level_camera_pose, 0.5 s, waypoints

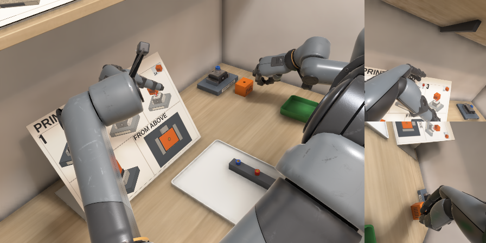R 239 595 930, -1 84 54, -97 -14 20, 3, tips 16 36 123, 24 56 124, 6 56 125, -14 43 56. L -133 375 626, 40 56 73, 86 5 -50, 96, tips 17 13 122, 29 -106 123, 6 -107 125, -18 -107 121. Base. Camera 684, -5 63 78, 100 7 0
R560649482499584554403486520003t500500500i500500500m500500500r500500500 L467594407540556573586505450096t500500500i500500500m500500500r500500500 B500500500

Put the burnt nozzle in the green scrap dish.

R584649467502568573400496505000t504525490i499488495m500487493 L467594407539556573587505450096
